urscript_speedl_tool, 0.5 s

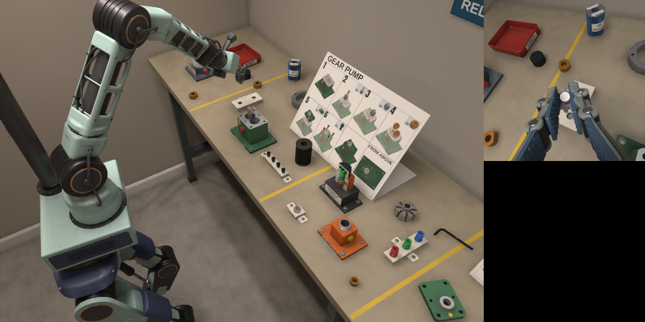R -62 758 1220, 30 67 68, 91 1 -41, 15. Base. Camera 1805, -5 71 71, 100 6 0

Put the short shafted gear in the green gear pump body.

speedl(in_tool([0.007, 0.033, -0.041, -0.08, 0.23, 0.07]), a=5)
rq_move(255)
set_base([0.000, 0.000, 0.000])
